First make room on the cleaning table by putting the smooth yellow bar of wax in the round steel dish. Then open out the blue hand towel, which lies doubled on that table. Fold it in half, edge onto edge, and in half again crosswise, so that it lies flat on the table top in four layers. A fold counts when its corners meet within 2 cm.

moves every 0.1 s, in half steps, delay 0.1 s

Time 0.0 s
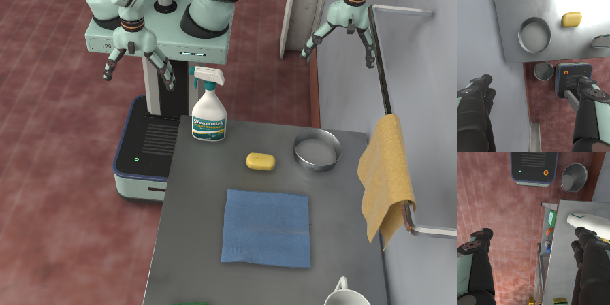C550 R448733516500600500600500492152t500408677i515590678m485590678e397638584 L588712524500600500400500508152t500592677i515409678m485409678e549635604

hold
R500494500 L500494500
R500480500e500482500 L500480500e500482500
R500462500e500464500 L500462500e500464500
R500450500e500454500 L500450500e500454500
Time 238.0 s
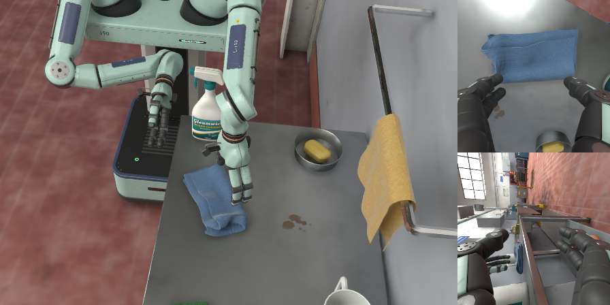C550 R455788514491521403502598521097t500440677i515559678m485559678e375771561 L514766453500600500463501593117t500570676i515431678m485431678e518669538

L497524501
L498524499
L496524498
L498522499
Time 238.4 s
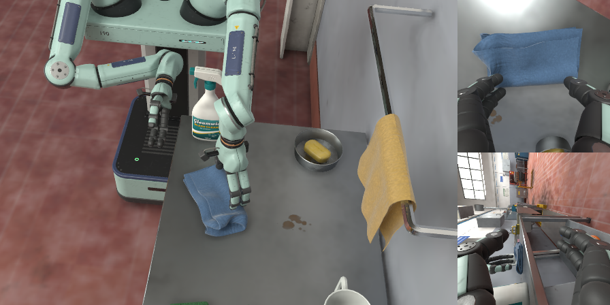C550 R455788514491521403502598521097t500440677i515559678m485559678e375771561 L514771453500600500463500593117t500570676i515431678m485431678e518672537

L496522498
L491518496
L485510494
L481504494
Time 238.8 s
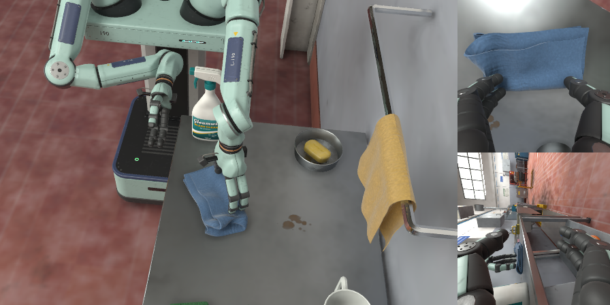C550 R455788514491521403502598521097t500440677i515559678m485559678e375771561 L513775452500600500463500593117t500570676i515431678m485431678e517674535

L481504494
L479504493
L480504491
L480502491
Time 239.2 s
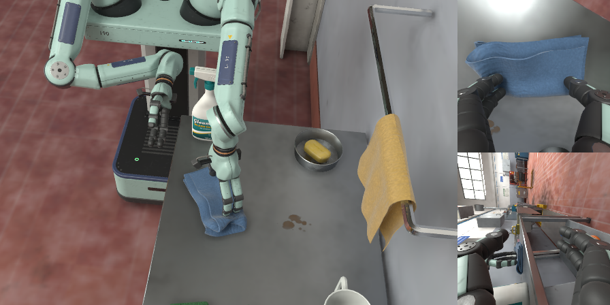C550 R455788514491521403502598521097t500440677i515559678m485559678e375771561 L508776451500600500463500593117t500570676i515431678m485431678e514677534

L482502492
L488502497
hold
hold
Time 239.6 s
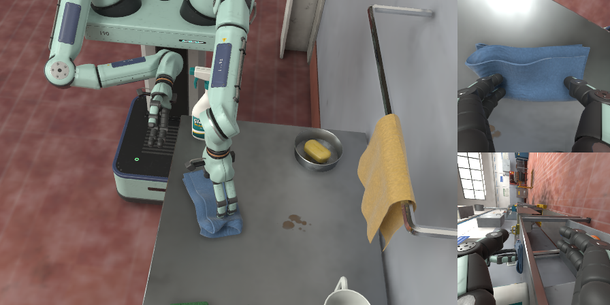C550 R455788514491521403502598521097t500440677i515559678m485559678e375771561 L505777450501600500463500593117t500570676i515431678m485431678e512678534

L500474500t500495500i500501499m500503500
L499450497500498500500t500491500i500504499m500506500
L496442494498486499500t500488500i500508500m500509500
L494458493496472500500t500491500i500510500m500511500
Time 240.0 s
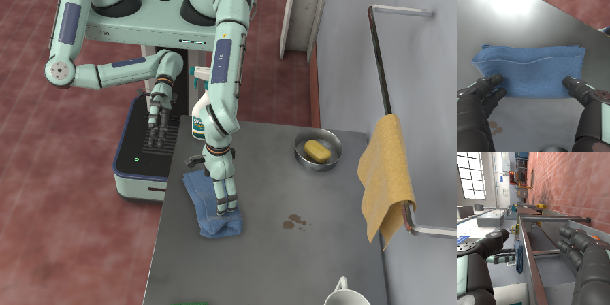C550 R455788514491521403502598521097t500440677i515559678m485559678e375771561 L505770449501600499462501592108t500564676i515433678m485434678e512674535

L492472488494464499500i500511500m500511500
L492484488494462499500t500497500i500511500m500512500
L492492488494462499500t500496500i500512500m500512500
L492494488493462501500t500494500i500512500m500512500
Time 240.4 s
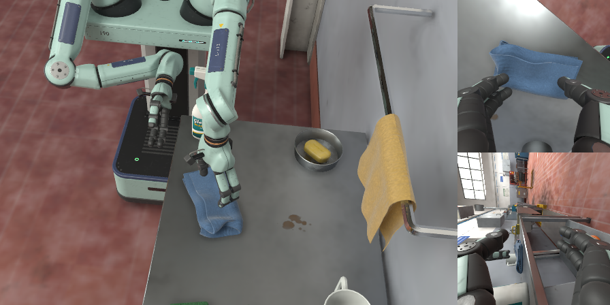C550 R455788514491521403502598521097t500440677i515559678m485559678e375771561 L504765447501600495439504579088t500557676i515446678m485448678e509672536

L492494488493462501500t500493500i500512500m500512500e495496502
L490496487494462499500t500492500i500512500m500512500e495500502
L491496485492462499500t500491500i500512500m500512500e487500499
L493496486492462499500t500489500i500512500m500512500e482496501
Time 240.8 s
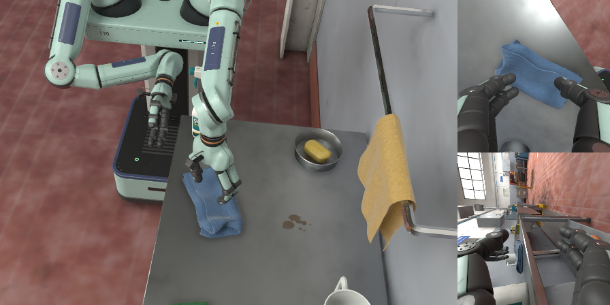C550 R455788514491521403502598521097t500440677i515559678m485559678e375771561 L502764444503600491420508560065t500549676i515460678m485462678e507672536

L492496488494462499500t500489500i500512500m500511500
L490496487493462501500t500488500i500512500m500511500
L491498485493462501500t500488500i500511500m500511500
L493494486492462499500t500488500i500505500m500504500
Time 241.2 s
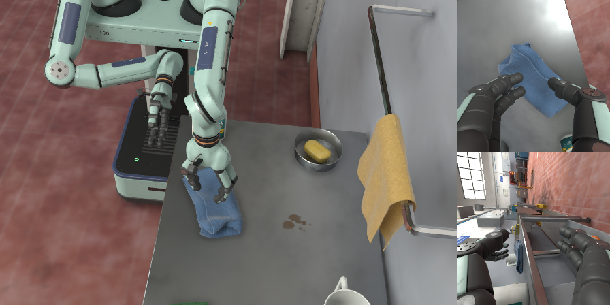C550 R455788514491521403502598521097t500440677i515559678m485559678e375771561 L501763441506599487407510535038t500535676i515474678m485475678e504672536

L490494487494462499500t500489500i500505500m500505500
L490496487494462499500t500499500i500501500m500501500
L491498485494462499500t500491497i500510498m500510498
L493496486492462499500t500499500i500501500m500501500
